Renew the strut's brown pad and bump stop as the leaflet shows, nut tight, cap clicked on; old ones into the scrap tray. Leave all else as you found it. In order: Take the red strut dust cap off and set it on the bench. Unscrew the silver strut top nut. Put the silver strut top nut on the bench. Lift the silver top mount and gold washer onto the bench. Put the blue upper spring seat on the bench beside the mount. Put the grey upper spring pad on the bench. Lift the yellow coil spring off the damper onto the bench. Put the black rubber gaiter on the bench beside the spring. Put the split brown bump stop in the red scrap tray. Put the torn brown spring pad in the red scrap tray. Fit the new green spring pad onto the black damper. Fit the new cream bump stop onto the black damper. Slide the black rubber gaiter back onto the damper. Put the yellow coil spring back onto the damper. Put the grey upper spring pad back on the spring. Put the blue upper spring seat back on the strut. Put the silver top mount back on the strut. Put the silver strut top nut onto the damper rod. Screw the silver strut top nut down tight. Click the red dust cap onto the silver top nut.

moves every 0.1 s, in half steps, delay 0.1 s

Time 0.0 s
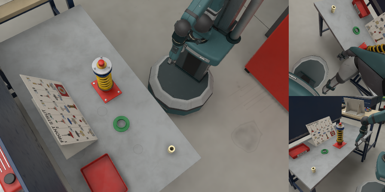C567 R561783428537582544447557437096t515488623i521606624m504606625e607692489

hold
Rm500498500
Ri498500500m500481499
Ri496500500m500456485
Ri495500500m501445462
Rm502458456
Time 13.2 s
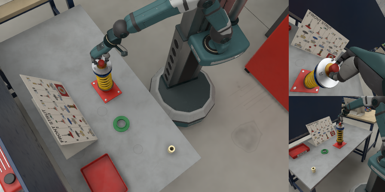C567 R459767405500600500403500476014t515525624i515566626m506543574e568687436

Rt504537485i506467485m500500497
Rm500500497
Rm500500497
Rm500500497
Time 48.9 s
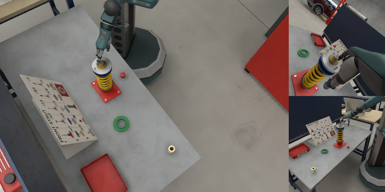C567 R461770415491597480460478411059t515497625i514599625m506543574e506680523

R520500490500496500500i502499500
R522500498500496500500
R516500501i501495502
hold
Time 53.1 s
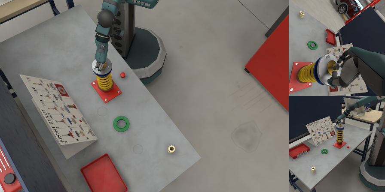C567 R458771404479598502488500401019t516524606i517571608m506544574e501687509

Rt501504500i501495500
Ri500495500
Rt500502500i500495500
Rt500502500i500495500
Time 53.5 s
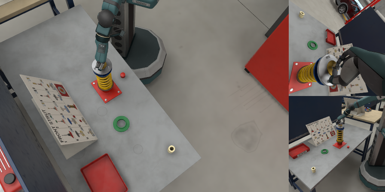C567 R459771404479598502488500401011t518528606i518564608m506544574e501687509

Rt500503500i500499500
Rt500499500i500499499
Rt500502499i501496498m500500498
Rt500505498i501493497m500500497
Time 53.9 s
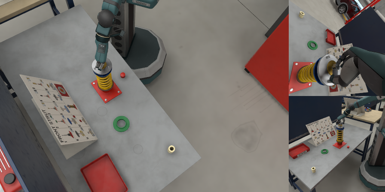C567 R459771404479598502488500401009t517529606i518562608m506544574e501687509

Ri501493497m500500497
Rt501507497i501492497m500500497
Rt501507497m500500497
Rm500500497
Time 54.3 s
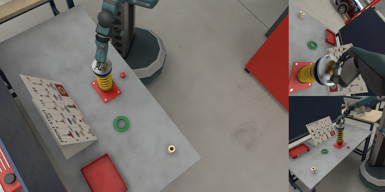C567 R458771404479598502488500401006t517531606i518561607m506544570e501687509

Rm500500497
R500498500m500500497
R500490500
R500480500m500500497
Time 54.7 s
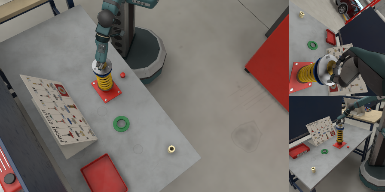C567 R458770404479598503488500401006t517531606i518561608m506544566e501687509

R500472500
R500470500
R500480500m500501498
R500492500
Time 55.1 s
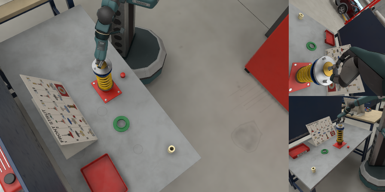C567 R458765404479598502488500401006t517531606i518561608m506544564e502686510

hold
hold
R495500515500502500500
R491500536500504500500
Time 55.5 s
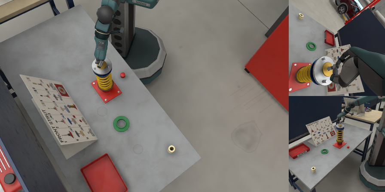C567 R458765404479598502487500401007t517531606i518561608m506545562e502686510

R486500568500508500500
R485500592500510500500
R496504605500510500500
R507512609502508500500
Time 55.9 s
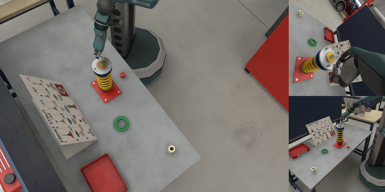C567 R456765419479598503482499402007t517531606i518561608m506545562e504681519

R513536601502506500500
R513562589502506500500
R510584571
R509596555502504500500
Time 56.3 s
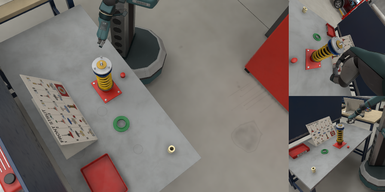C567 R459774439480598504477499403007t517531606i518561608m506545562e508676532

R506606542
R504610534502502500500
R503612526502502500500
R504612520500502500500
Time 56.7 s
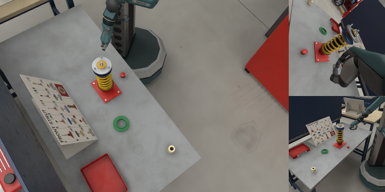C567 R460796447480598505476500403007t517531606i518561608m506545562e505678527

R503612514
R502612512
R502612508
R501612506
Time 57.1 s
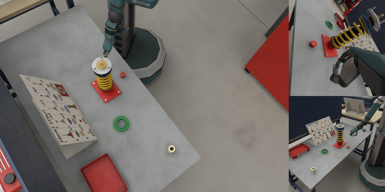C567 R461819450480598506475500403007t517531606i518561608m506545562e496686512

R501604504
R500592502
R500568502
R500544500
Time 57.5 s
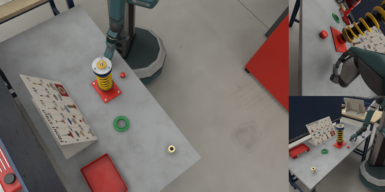C567 R461840451480598506475501403007t517531606i518561608m506545562e488701498

R502520500
hold
hold
hold
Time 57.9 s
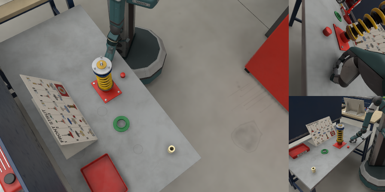C567 R461844451480598506475500403007t517531606i518561608m506545562e486705494

Rt501503498i501495498
Rt500500499i500499500
Rt500498500i500502500
Rt499495501i499504500
Rt499490501i499510499m500499503
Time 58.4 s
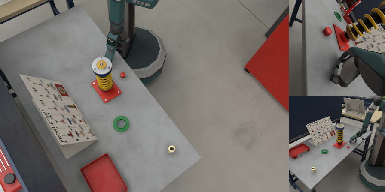C567 R461844451480598505475500403009t517530606i518563608m506545562e486705494

Rt499491501i499510499m500499507
Rt500496499i499506499m500498507
Ri500502500m500499507
R500492500m500500505
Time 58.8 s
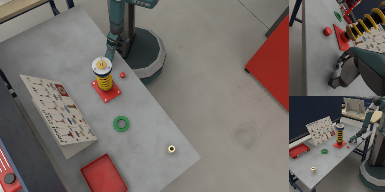C567 R461844451480598505475500403021t517521607i517572607m506543569e486705494

R500476500m500501504
R502450500i500499500
R508422500
R524406497500496498500
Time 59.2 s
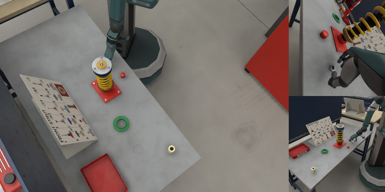C567 R461837451480598505475500403021t517522606i517572607m506544574e487701497

R550408495500492498500
R571420490499488496500
R587432487499486496500
R597442486499484494500
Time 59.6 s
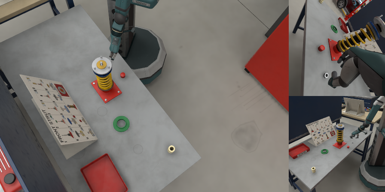C567 R472819449481598503481500402020t517522606i517571607m506544574e498688509

R601444485499482494500
R603444484499480494500
R603444484501480494500
R603446484501480494500
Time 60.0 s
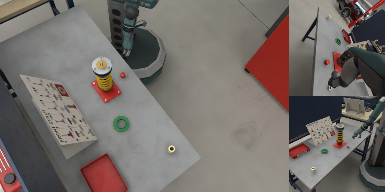C567 R492807446484599500494499400020t517522606i517571607m506544574e509680519

R603446484501480494500
R605444484501480494500
R607444484501482494500
R607444484501482494500
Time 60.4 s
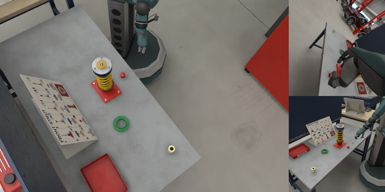C567 R512795443487599499508500400020t517522606i517571607m506544574e517676529

R607444486501482494500
R607444486501482494500
R607444484501482494500
R605444484501482494500
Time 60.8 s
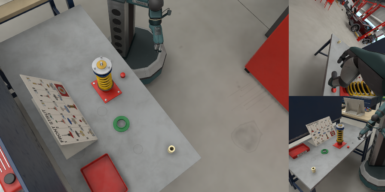C567 R532784441491600498521500402020t517522606i517571607m506544574e520675536

R605444486501482494500
R607444486501484494500
R607444486503484493500
R605444486503486495500
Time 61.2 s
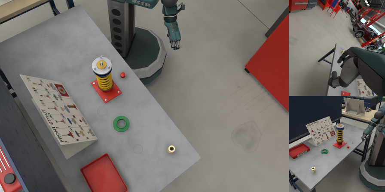C567 R552772437495600498532499405020t517522606i517571607m506544574e522674538

R605444486503486495500
R606446488501488494500
R602448489501488494500
R588454489501490496500
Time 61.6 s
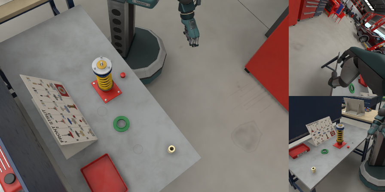C567 R572761434498600499541500409020t517522606i517571607m506544574e526675536

R564468494502492498500
R538482497
R518492501
hold
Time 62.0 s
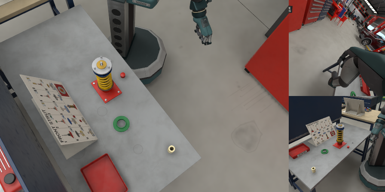C567 R583755433499600500546500411020t517522606i517571607m506544574e529676533

hold
hold
Rt500500501i500501502m500500501
Rt501495509i499508511m499501512
Rt501483516i501521517m498513534
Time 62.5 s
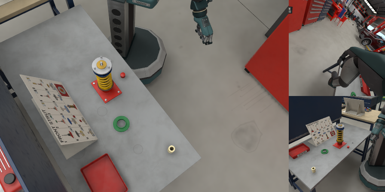C567 R584755433500600500546500411021t517522607i517572609m506544575e529676532

Rt501472516i503527514m498543547
Rt501472508i504521506m499557537
Rt498483502i504510501m500549517
Rt497492499i502506499m500524502
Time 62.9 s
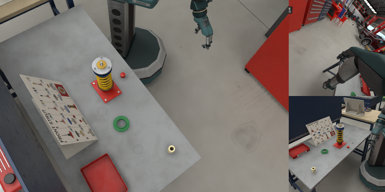C567 R584755433500600500546500411088t518493624i519601625m504589625e529676532

Rm500510499
hold
hold
hold
B500500496
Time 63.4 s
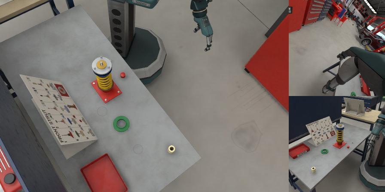C567 R584755433500600500546500411096t515488623i521606624m504606625e529676532

B500500487
B500500473
R498500498 B500500459
B500500447
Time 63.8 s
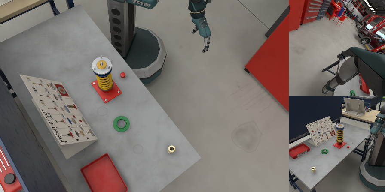C567 R579755430500600500542500409096t515488623i521606624m504606625e528676532

B499500437
R500500500 B499500429
R498500500 B499500423
B500500421
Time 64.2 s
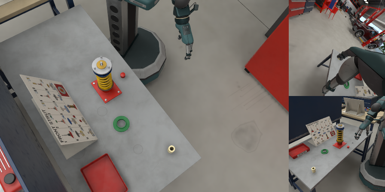C567 R556755419500600500526500403096t515488623i521606624m504606625e524676528

B499500421
B499500424
B499500428
B499500436
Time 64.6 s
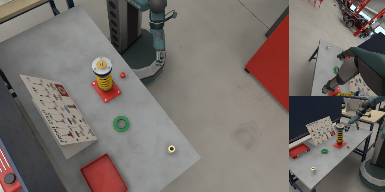C567 R525755411500600500504500400096t515488623i521606624m504606625e517676524

B499500446
B499500457
R500500500 B499500470
R502500500 B499500485
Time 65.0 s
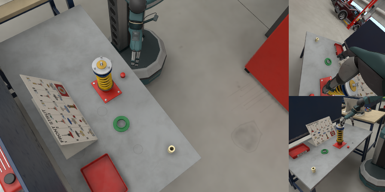C567 R501755410500600500488500401096t515488623i521606624m504606625e512676523

R502500500 B501499495
R502498500500500500500 B506499500
B514500502
B521500505
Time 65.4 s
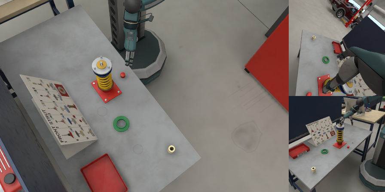C567 R497755410500600500484500401096t515488623i521606624m504606625e511676522

B529500507
R500502500 B535500507
B542500509
B548501509
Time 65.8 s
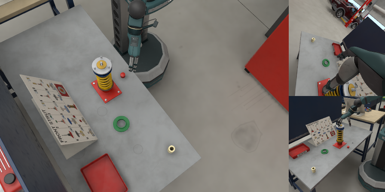C567 R502755401500600500484500401096t515488623i521606624m504606625e517676513

B554501509
B559501507
B563502506
B567502506
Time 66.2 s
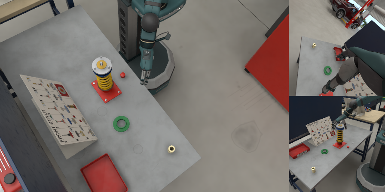C567 R516755383500600500484500401096t515488623i521606624m504606625e530676496

B570502504
B574502501
B575502501
B576501500
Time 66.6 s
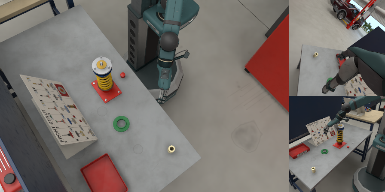C567 R535755361500600500485500401096t515488623i521606624m504606625e548676473

B577501499
B577501499
B576501499
B574501498
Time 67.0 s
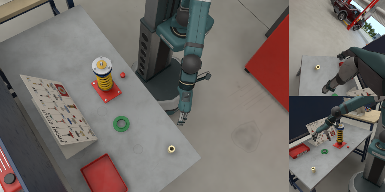C567 R555755336500600500486500401096t515488623i521606624m504606625e568676448

B571501498
B568501498
B565501498
B560500498
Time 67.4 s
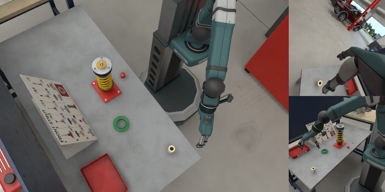C567 R574755312500600500486500401096t515488623i521606624m504606625e586676425

B556500498
B550500499
B544501500
B537500500
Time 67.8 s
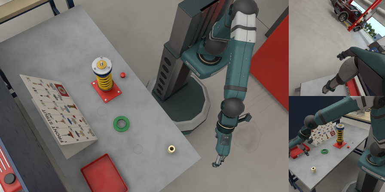C567 R588755294500600500486500401096t515488623i521606624m504606625e600676407

B531500499
B524500499
B517500501
B510500500
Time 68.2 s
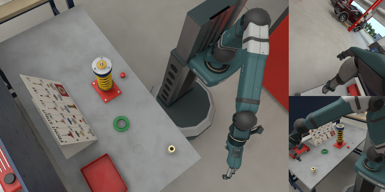C567 R596755283500600500485500401096t515488623i521606624m504606625e609676396

B504500499
B500500495
B499500488
B499500479
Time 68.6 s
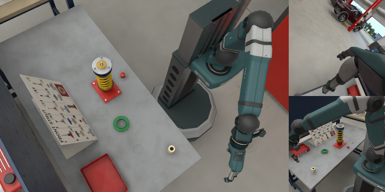C567 R596755281500600500485500401096t515488623i521606624m504606625e610676394

R500500498 B500500471
R498500500 B500500463
B500500455
B500500448
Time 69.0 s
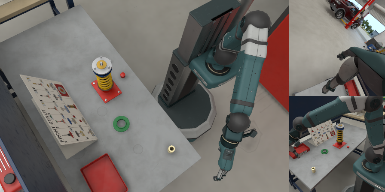C567 R585755282500600500477500403096t515488623i521606624m504606625e607676394

B500500442
R498500498 B500500436
B500500430
B500500425
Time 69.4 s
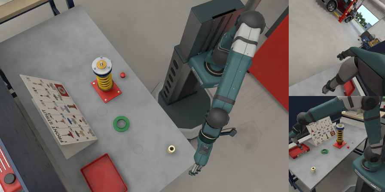C567 R561755288500600500462500408096t515488623i521606624m504606625e602676394

B500500421
B500500419
B500500416
B500501413
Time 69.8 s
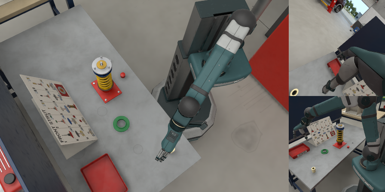C567 R531755301500600500442500419096t515488623i521606624m504606625e594676395

B500501412
B500501411
B501501412
R500500502 B501501413
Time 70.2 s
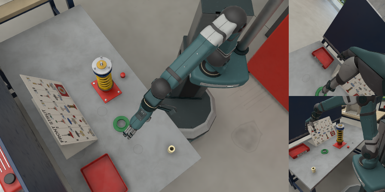C567 R502755323500600500424500436096t515488623i521606624m504606625e586676399

B500501415
B500501417
B500501421
B500501424
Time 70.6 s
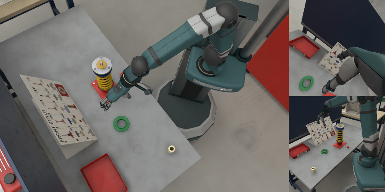C567 R479755351500600500410500456096t515488623i521606624m504606625e580676404

B500501429
B501501435
B501501441
R500500498 B501501446
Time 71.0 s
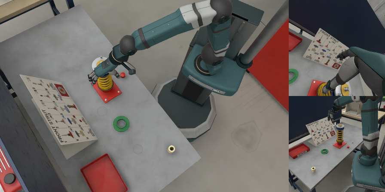C567 R466755379500600500403500475096t515488623i521606624m504606625e575676409

B500501453
B500501460
B500501469
B501501476
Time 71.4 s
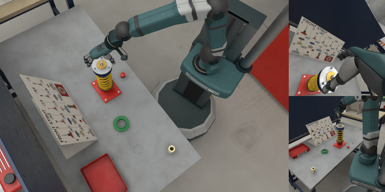C567 R461755398500600500401500489096t515488623i521606624m504606625e573676414

R500500500 B501501484
R502500498 B501501491
hold
hold
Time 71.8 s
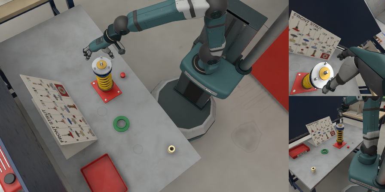C567 R459755405500600500400500494096t515488623i521606624m504606625e572676415

hold
B500500500
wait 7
R500512498
R502524498
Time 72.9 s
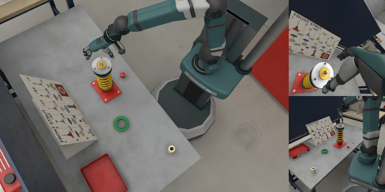C567 R459755405500600500400500494096t515488623i521606624m504606625e572676415

R501542496
R501554496
R501554496
R502546498
